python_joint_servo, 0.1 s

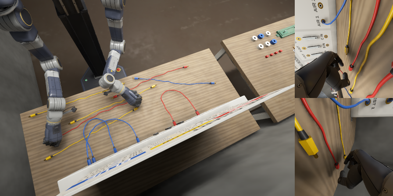R joints 17 11 -18 92 -37 -60 -17, 529 -358 31, 5 -77 -64, 99 10 -4, 12, tips 18 27 106, 18 66 108, 6 43 74, -10 41 66, -21 39 60. L joints -32 13 3 89 -56 -85 6, 483 192 32, -3 77 -64, -100 0 4, 13, tips 18 -27 106, 17 -66 107, 6 -44 74, -10 -40 66, -21 -39 60. Torso joints 573. Base. Camera 718 65 868, -24 20 -95, 39 92 9
right.servo_j([0.303, 0.198, -0.317, 1.604, -0.644, -1.053, -0.290])
right.gripper.move(0.012)
right.move_thumb(0.018, 0.027, 0.106)
right.move_index(0.018, 0.066, 0.108)
right.move_middle(0.006, 0.043, 0.074)
right.move_ring(-0.010, 0.041, 0.066)
right.move_little(-0.021, 0.039, 0.060)
left.servo_j([-0.567, 0.230, 0.060, 1.559, -0.979, -1.478, 0.113])
left.gripper.move(0.013)
left.move_thumb(0.018, -0.027, 0.106)
left.move_index(0.017, -0.066, 0.107)
left.move_middle(0.006, -0.044, 0.074)
left.move_ring(-0.010, -0.040, 0.066)
left.move_little(-0.021, -0.039, 0.060)
torso.move(0.573)
base.move(0.000, 0.000, 0.000)

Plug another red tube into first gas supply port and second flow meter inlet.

right.servo_j([0.304, 0.191, -0.316, 1.556, -0.648, -1.021, -0.289])
right.move_middle(0.006, 0.044, 0.074)
right.move_ring(-0.010, 0.041, 0.065)
right.move_little(-0.021, 0.039, 0.059)
left.servo_j([-0.558, 0.201, 0.058, 1.537, -0.953, -1.419, 0.105])
left.gripper.move(0.012)
left.move_ring(-0.010, -0.041, 0.065)
